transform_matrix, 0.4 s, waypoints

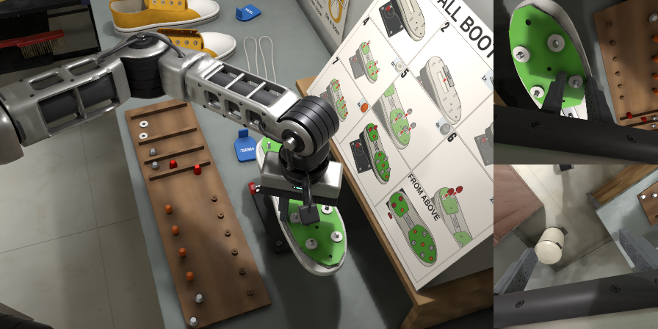R 321 -98 355, 0 0 -100, 0 100 0, 110. L 515 273 171, 0 0 -100, -99 12 0, 27. Base. Camera 474 -176 873, -5 61 -79, 100 9 0
right matrix: -1.000 0.001 0.000 0.321 0.001 1.000 0.002 -0.098 0.000 0.002 -1.000 0.355; gripper: 0.110
left matrix: -0.125 -0.992 0.001 0.515 -0.992 0.125 -0.001 0.273 0.001 -0.002 -1.000 0.171; gripper: 0.027
base: 0.000 0.000 0.000

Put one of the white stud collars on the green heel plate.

left matrix: -0.108 -0.994 0.002 0.499 -0.994 0.108 -0.001 0.287 0.001 -0.002 -1.000 0.200
